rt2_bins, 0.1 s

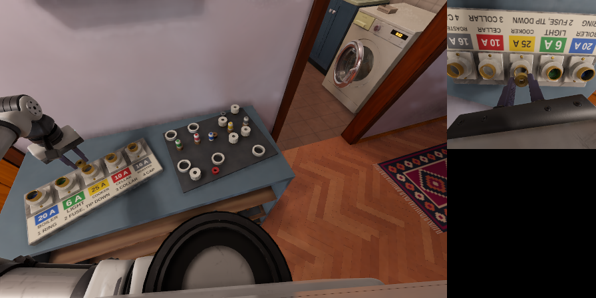R 598 462 910, -1 0 -100, -75 66 1, 26. Base. Camera 244 -5 1419, 60 -4 -80, -6 -100 0

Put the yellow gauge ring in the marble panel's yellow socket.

0 128 127 124 128 128 128 213 128 128 128
